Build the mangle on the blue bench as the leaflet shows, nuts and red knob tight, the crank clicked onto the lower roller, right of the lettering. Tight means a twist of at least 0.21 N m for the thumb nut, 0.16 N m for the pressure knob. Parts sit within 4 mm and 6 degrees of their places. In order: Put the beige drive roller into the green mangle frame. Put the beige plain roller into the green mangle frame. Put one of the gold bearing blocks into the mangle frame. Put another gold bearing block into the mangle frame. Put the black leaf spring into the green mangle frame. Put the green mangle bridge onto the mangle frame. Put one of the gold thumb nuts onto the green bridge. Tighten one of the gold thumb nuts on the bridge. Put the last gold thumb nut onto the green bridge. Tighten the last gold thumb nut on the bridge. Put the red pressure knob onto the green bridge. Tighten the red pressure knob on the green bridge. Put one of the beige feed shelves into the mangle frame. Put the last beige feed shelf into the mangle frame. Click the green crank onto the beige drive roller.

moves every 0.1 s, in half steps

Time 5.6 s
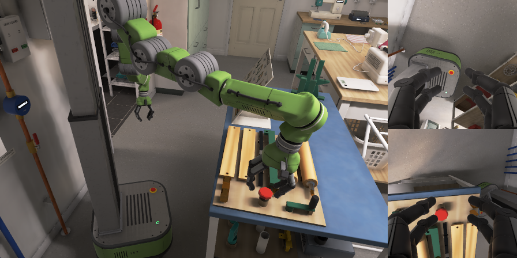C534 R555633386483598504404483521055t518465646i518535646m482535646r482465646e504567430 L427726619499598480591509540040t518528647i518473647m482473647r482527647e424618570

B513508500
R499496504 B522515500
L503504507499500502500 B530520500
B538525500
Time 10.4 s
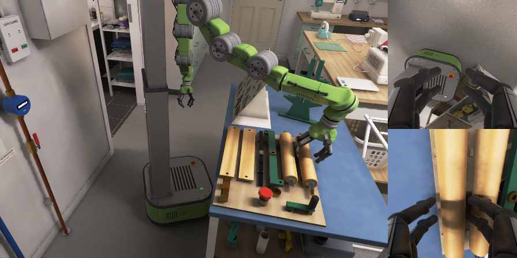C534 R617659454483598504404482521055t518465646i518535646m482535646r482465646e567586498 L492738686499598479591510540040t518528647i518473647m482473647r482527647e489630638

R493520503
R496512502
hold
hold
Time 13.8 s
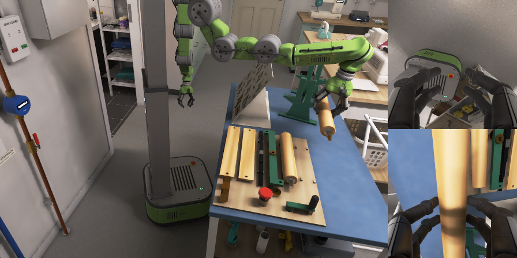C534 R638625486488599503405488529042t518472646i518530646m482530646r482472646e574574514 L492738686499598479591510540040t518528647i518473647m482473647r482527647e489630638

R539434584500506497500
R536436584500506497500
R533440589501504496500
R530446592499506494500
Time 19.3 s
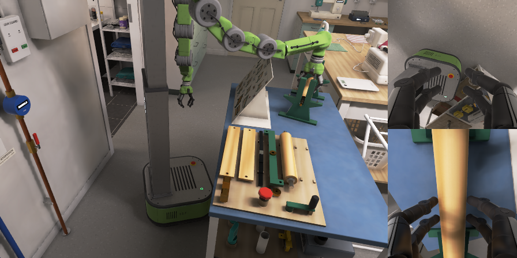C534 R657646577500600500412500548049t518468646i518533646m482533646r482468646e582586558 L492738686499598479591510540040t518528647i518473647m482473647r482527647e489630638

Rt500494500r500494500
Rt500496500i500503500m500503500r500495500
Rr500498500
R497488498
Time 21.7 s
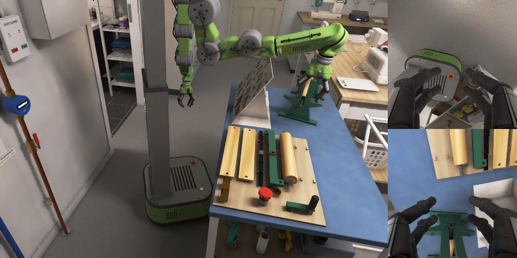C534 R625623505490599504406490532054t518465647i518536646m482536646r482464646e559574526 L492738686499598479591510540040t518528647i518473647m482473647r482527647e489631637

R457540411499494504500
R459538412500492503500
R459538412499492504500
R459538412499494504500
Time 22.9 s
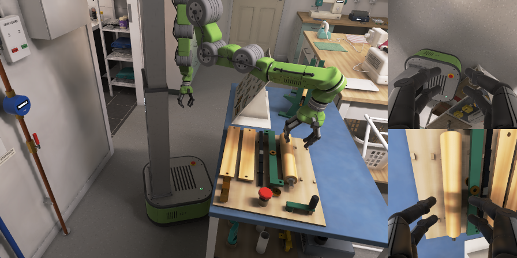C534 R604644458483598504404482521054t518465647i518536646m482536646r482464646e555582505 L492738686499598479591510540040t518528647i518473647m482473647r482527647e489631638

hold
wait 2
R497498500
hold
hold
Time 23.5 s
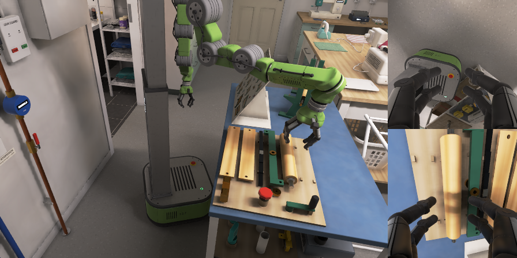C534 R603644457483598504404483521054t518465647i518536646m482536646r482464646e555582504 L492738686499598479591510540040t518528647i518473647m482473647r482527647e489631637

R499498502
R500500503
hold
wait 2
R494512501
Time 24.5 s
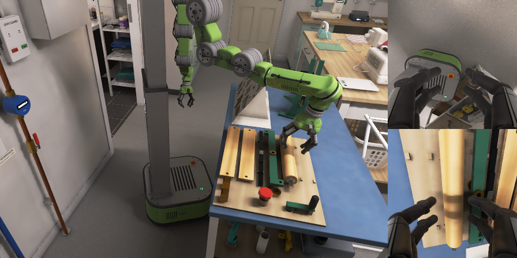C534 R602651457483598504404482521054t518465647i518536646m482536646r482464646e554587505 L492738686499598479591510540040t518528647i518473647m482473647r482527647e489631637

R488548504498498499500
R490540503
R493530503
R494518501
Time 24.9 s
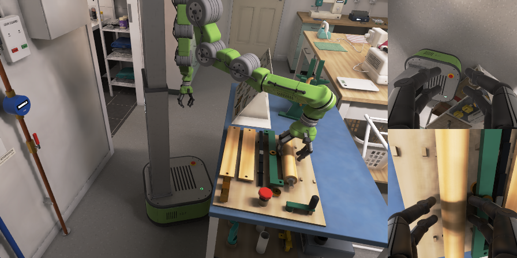C534 R601661458483598503404483520054t518465647i518536646m482536646r482464646e553592505 L492738686499598479591510540040t518528647i518473647m482473647r482527647e489631637

R494510501
hold
R496500502
hold
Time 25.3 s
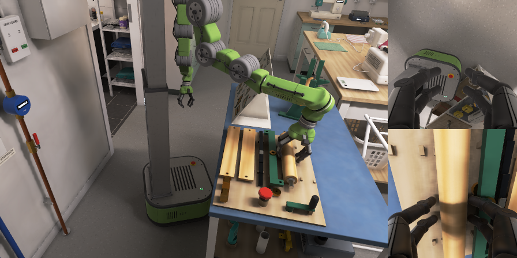C534 R600663458483599503404483520054t518465647i518536646m482536646r482464646e552593506 L492738686499598479591510540040t518528647i518473647m482473647r482527647e489631637

hold
Rt500503499i500498500m500498500r500502500
Rt500506499i500495500m500495500r500505500
Rt500505500
Rt500504500i500496500m500495500r500505500
Rt500499500i500501500m500501500r500504500
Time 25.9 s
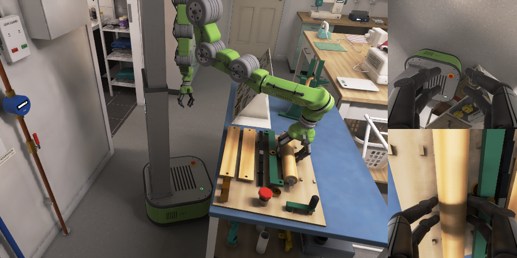C534 R600663458483599503404483520047t518469647i518532646m482532646r482469646e552593506 L492738686499598479591510540040t518528647i518473647m482473647r482527647e489631637

Rr500504500
Rt500509498i500488498m500487498r500511498
Rt500526491i500463487m500463487r500534487
Rt500539481i500446471m500446470r500551470
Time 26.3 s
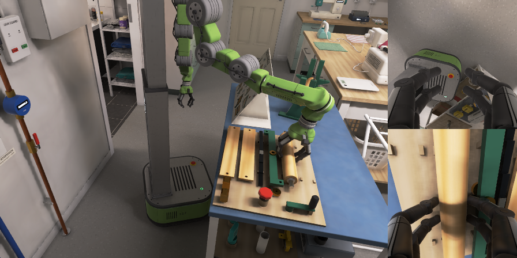C534 R600663458483599503404483520043t518472646i518531646m482531646r482471646e552593506 L492738686499598479591510540040t518528647i518473647m482473647r482527647e489631637

Rt500541478i500444465m500443464r500555464
Ri500445466m500444465r500554465
Rr500553466
Ri500444466
Rt500539480
hold
R499496502
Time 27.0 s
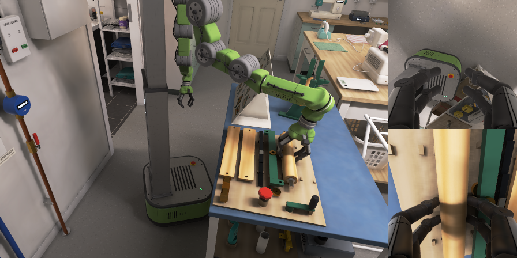C534 R600663458483598503404483520041t519473645i518531646m482530646r482473646e552593506 L492738686499598479591510540040t518528647i518473647m482473647r482527647e489631637

R499484502
R499470502500502500500
R502448504500506500500
R509432511498510499500
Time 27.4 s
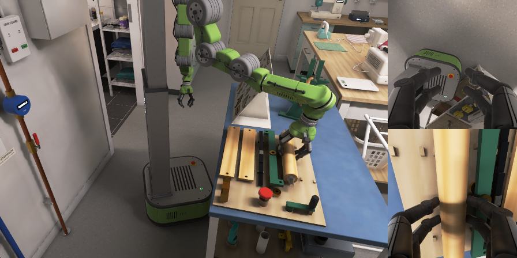C534 R601659458483598504404482522040t519473645i518530646m482530646r482473646e552591506 L492737686499598480591510540040t518528647i518473647m482473647r482527647e489631637

R522418525498522499500
R533418540500538497500
R547424555500552497500
R554432565500562497500
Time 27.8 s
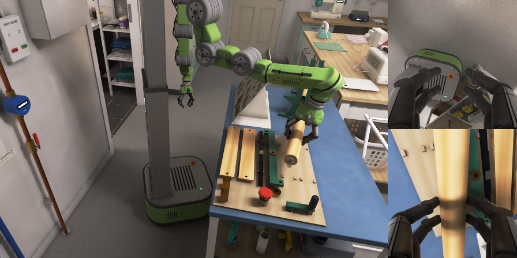C534 R607644466486599507412484545040t519473645i518530646m482530646r482473646e554586508 L492738686499598479591510540040t518528647i518473647m482473647r482527647e489631638

R560432571497566498500
R560434574497568498500
R556434576498570496500e523476523
R553434577500570497500e520464527 Le499496504
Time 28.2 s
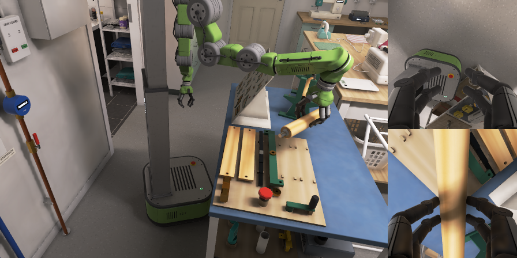C534 R620632481492599510444487582040t519473645i518530646m482530646r482473646e559583513 L492737686499598479591510540040t518528647i518473647m482473647r482527647e489630638

R552432579498570499500e522464528
R551434580498568499500e522472531
R548434581497570498500e521474532
R546434581496570499500e522470535 Le500500503
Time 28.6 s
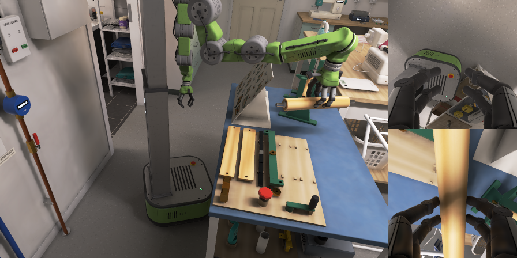C534 R630621495498599511485489598040t519473645i518530646m482530646r482473646e563577519 L492738686499598479591510540040t518528647i518473647m482473647r482527647e489630638

R543434584497570500500e523466536 Le500502500
R539436586497570500500e525470537
R537434587497570500500e524468539
R534438590497572500500e524462542 Le500500503
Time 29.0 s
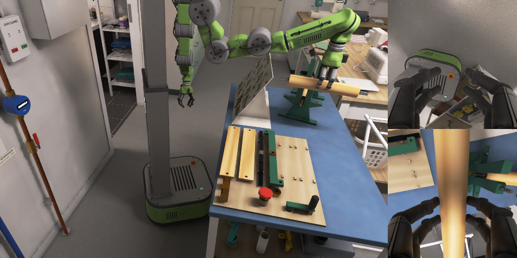C534 R641608515502600507541493591040t519473645i518530646m482530646r482473646e568571527 L492738686499598479591510540040t518528647i518473647m482473647r482527647e489630638

R532446594497574500500e526468543
R530456597499576502500e527476546
R527468600499576502500e527480548
R527478604499578502500e528484551
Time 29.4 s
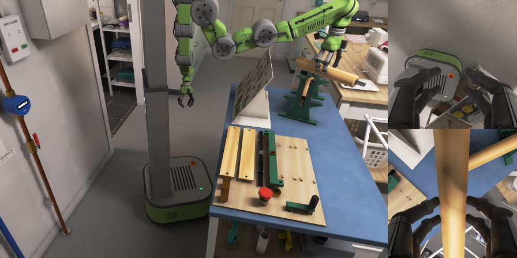C534 R648600535504600503583495556040t519473645i518530646m482530646r482473646e574565537 L492738686499598479591510540040t518528647i518473647m482473647r482527647e489630638

R523488607499580502500e528486554
R522490608500580503500e528486554
R519492609500580503500e530486555
R516492606500578503500e530486555
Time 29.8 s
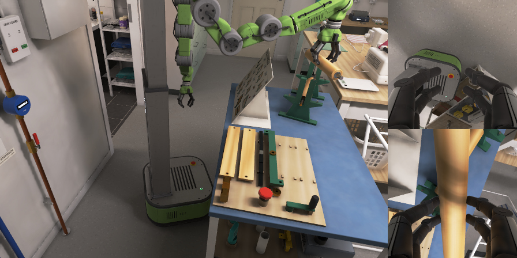C534 R653600555502600501600498508040t519473645i518530646m482530646r482473646e580562549 L492738686499598479591510540040t518528647i518473647m482473647r482527647e489631637

R512492597502572501500e526486550 Le500498503
R510492580502560501500e520488541
R507492556501544498500e515494530
R502494536501528498500 Le502500501
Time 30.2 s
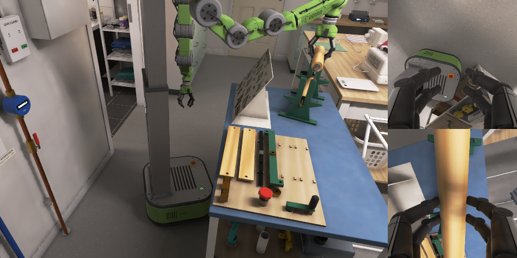C534 R657600576500600500591500458040t519473645i518530646m482530646r482473646e585560558 L492738687499598479591510540040t518528647i518473647m482473647r482527647e489631637

R498492513501514498500
hold
hold
R497492498
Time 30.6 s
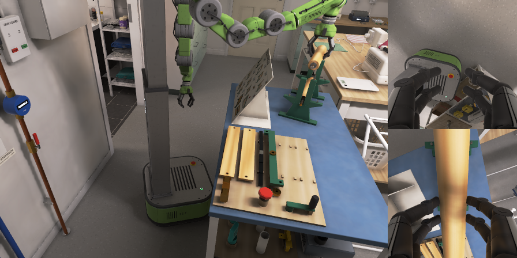C534 R657600577500600500588500452040t519473645i518530646m482530646r482473646e585560559 L492738686499598479591510540040t518528647i518473647m482473647r482527647e489631637

hold
hold
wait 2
R494490498
R492490497
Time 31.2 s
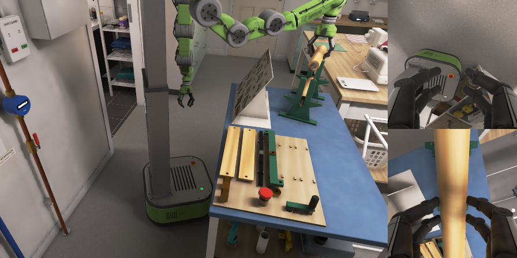C534 R657600578500600500588500452040t519473645i518530646m482530646r482473646e585560559 L492738686499598479591510540040t518528647i518473647m482473647r482527647e489631637

hold
hold
hold
R496508499
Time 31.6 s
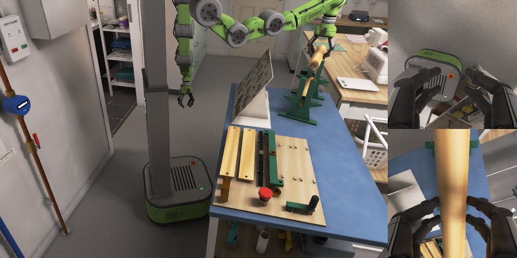C534 R657600577500600500588500452040t519473645i518530646m482530646r482473646e585560559 L492738686499598479591510540040t518528647i518473647m482473647r482527647e489631637

R494524498
R494540498
R495542497
R494544498
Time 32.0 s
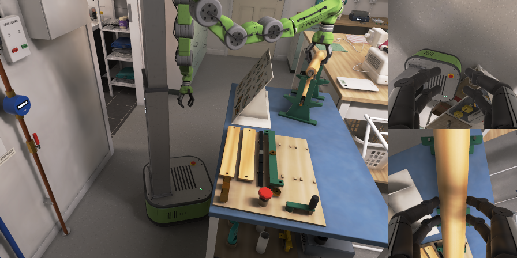C534 R657610577500600500588500452040t519473645i518530646m482530646r482473646e584567559 L492738686499598479591510540040t518528647i518473647m482473647r482527647e489631637

R494542498
R496544499
R496548499
R496554499
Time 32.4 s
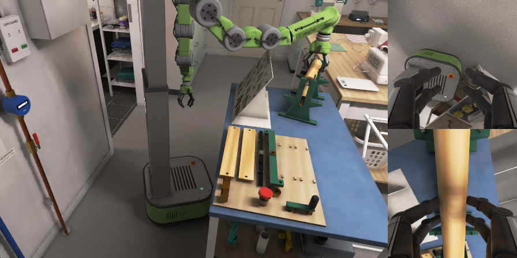C534 R656621577500600500588500452040t519473645i518530646m482530646r482473646e583575559 L492738686499598479591510540040t518528647i518473647m482473647r482527647e489631637

R496558499
R497550498
R496536499
R496518499
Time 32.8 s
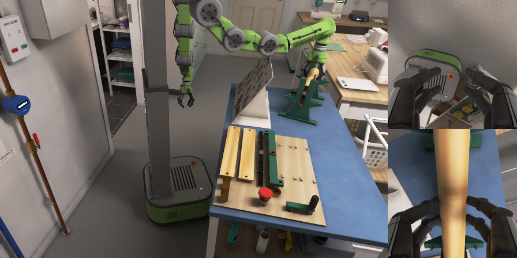C534 R657631577500600500588500452040t519473645i518530646m482530646r482473646e582582558 L492738686499598479591510540040t518528647i518473647m482473647r482527647e489631637

R496506499
R497496498
hold
hold
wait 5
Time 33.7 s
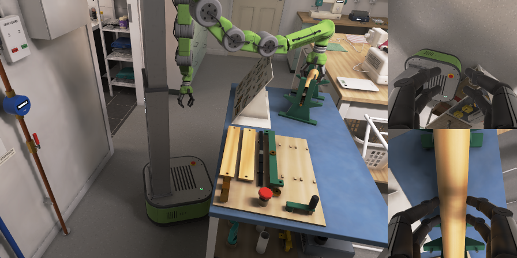C534 R656633577500600500588500452040t519473645i518530646m482530646r482473646e582583558 L492738686499598479591510540040t518528647i518473647m482473647r482527647e489631637

R498498499t500521493i500468488m500467488r500531488
Rt500499500i500499500m500499500r500501500
R496498499i500501500m500501500r500499500
R496500499t500499500i500501500m500501500r500499500
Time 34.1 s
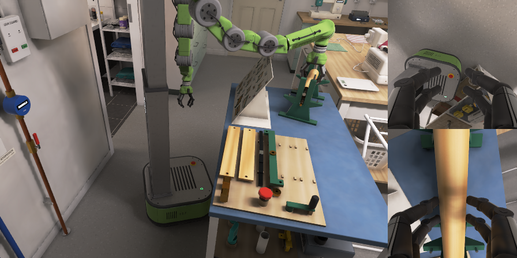C534 R656633577500600500588500452044t519471646i518531646m482531647r482471646e582583558 L492738686499598479591510540040t518528647i518473647m482473647r482527647e489631637

Rt500499500i500501500m500501500r500499500
Rt500498500i500502500m500502500r500499500
Rt500494500i500505500m500505500r500493500
Rt500494501i500505500m500505500r500493500
Ri500503500m500503500r500495500
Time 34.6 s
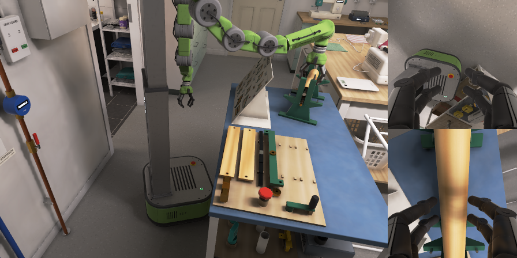C534 R656633577500600500588500452054t519466646i518536646m482536647r482466646e582583558 L492738686499598479591510540040t518528647i518473647m482473647r482527647e489631638

hold
R496486495
R496466492
R491448481500502500500
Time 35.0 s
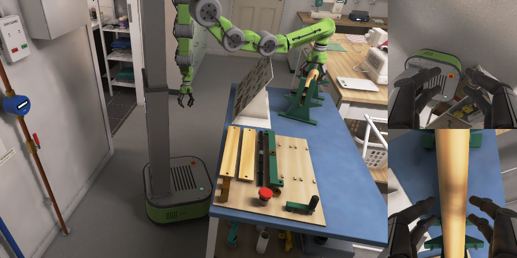C534 R656630577500600500588500452057t519464647i518537646m482537647r482464646e582582558 L492738686499598479591510540040t518528647i518473647m482473647r482527647e489631638

R483438466500506500500
R476434447500510500500
R469432429500514503500
R463436417500516503500
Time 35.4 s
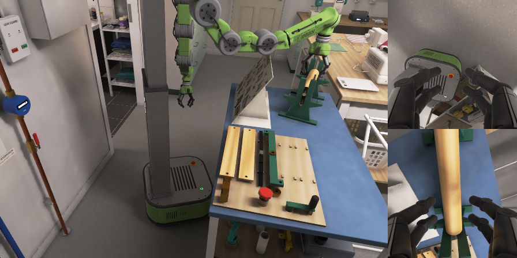C534 R652617567501600501585500447057t519464647i518537646m482537647r482464646e580579553 L492738686499598479591510540040t518528647i518473647m482473647r482527647e489631638

R462442412499516502500
R460452408499516502500e465456456 Le500502500
R456462406498518503500e461454455 Le500502500
R453478403499518504500t500506500i500495500m500494500r500505500e460470457
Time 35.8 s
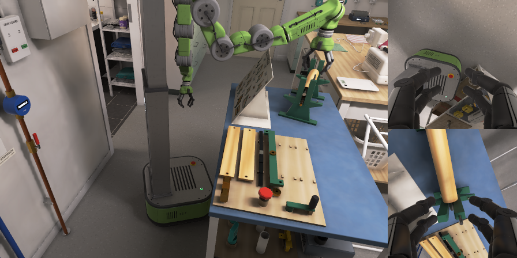C534 R644607548501600501578499437057t519464647i518537646m482537647r482464646e572572544 L492738686499598479591510540040t518528647i518473647m482473647r482527647e489631637

R453494401500520503500t500511500i500489500m500489500r500511500e460488457 Le499496504
R450510401499520502500t500505499i500493499m500492499r500507499
R448520400499520502500t500518495i500472492m500473492r500527492
R447522401499520502500t500503500i500498500m500498500r500502500
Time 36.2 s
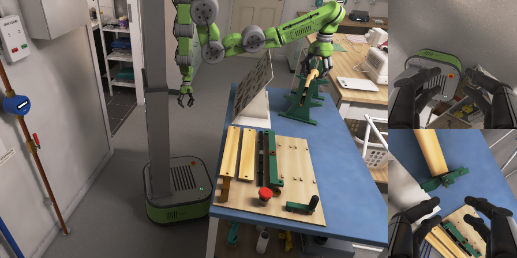C534 R634608528501600501568500427036t519474645i518526645m482525645r482475645e562573535 L492738686499598479591510540040t518528647i518473647m482473647r482527647e489630638

R446526403499520502500t500505500i500494500m500493499r500506500
R444526406499520502500t500495503i500508504m500509504r500491504
R441526407499518502500t500497501
R440526409499520502500
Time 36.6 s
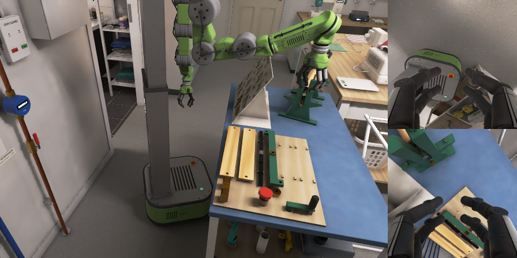C534 R623613508501600501557500418031t519476646i518523646m482523646r482477646e554578528 L492738686499598479591510540040t518528647i518473647m482473647r482527647e489630638

R437526412499520502500m500502500
R435526412500520503500i500501500
R432526413499520502500e463516476
R431526417499520502500e463516479
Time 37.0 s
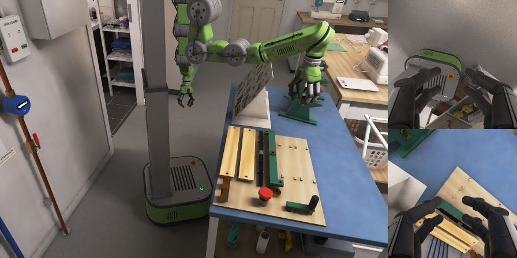C534 R610619489501600501544500410034t519475646i518525647m482525646r482475646e546583522 L492738686499598479591510540040t518528647i518473647m482473647r482527647e489630638

R429526420499518502500e465516480
R426524421499518502500
R425524423499520502500
R422526423499520502500
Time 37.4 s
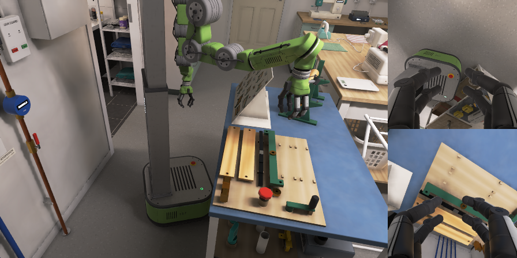C534 R595624473500600501531501405034t519475646i518525647m482525646r482475646e539587518 L492738686499598479591510540040t518528647i518473647m482473647r482527647e489631637

R420526426500520500500
R420524429500520500500
R419524431497518500500
R416524431497518500500e473514483
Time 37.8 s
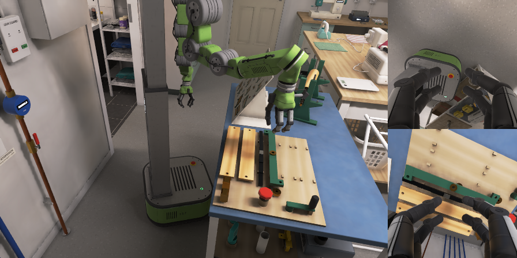C534 R579630457501600501518501402034t519475646i518525647m482525646r482475646e533591514 L492738686499598479591510540040t518528647i518473647m482473647r482527647e489631637

R414526434499520502500e472508480
R413526436499520502500
R413524436499518502500
R412524438499518502500
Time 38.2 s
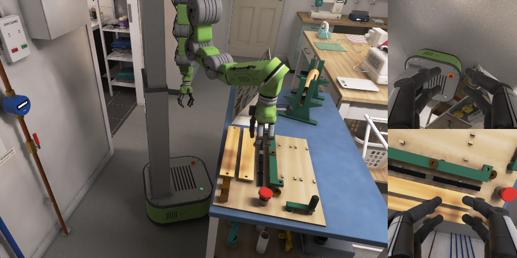C534 R560636443500600501504501400034t519475646i518525647m482525646r482475646e527593509 L492738686499598479591510540040t518528647i518473647m482473647r482527647e489631638

R411524439499518502500
R411526439497520500500
R409526441498520499500
R416522446500518500500
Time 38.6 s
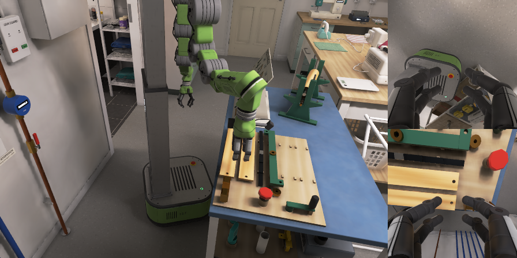C534 R542641430501600501489501401034t519475646i518525647m482525646r482475646e522596502 L492738686499598479591510540040t518528647i518473647m482473647r482527647e489631638

R426520453499514502500e478500469
R440516463497512500500e482496477
R460510477497508500500
R479502488
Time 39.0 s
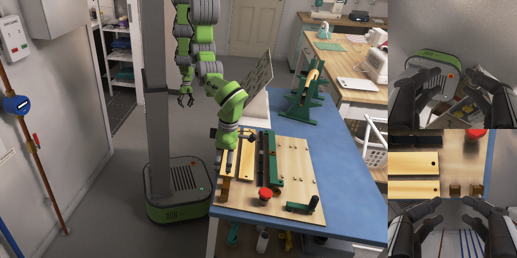C534 R529645421501600501481501402034t519475646i518525647m482525646r482475646e518595496 L492737686499598479591509540040t518528647i518473647m482473647r482527647e489631638

R491500496499502502500
hold
hold
hold
hold
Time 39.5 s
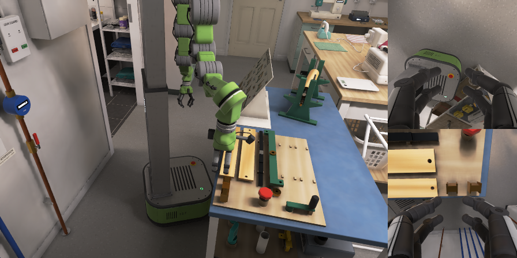C534 R528645421500600500480500402034t519475646i518525647m482525646r482475646e517595496 L492738686499598479591510540040t518528647i518473647m482473647r482527647e489631638

R500500503
R502500504
hold
R502498504
R500498503
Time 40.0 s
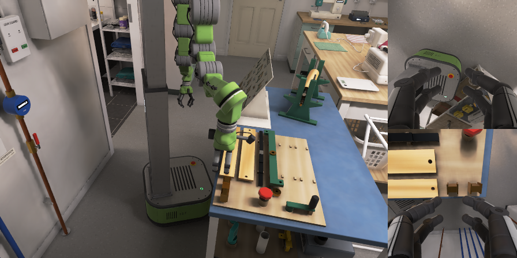C534 R529645421500600500480500402034t519475646i518525647m482525646r482475646e518596496 L492738686499598479591510540040t518528647i518473647m482473647r482527647e489631638

hold
R499500502
R499514502
R500532503
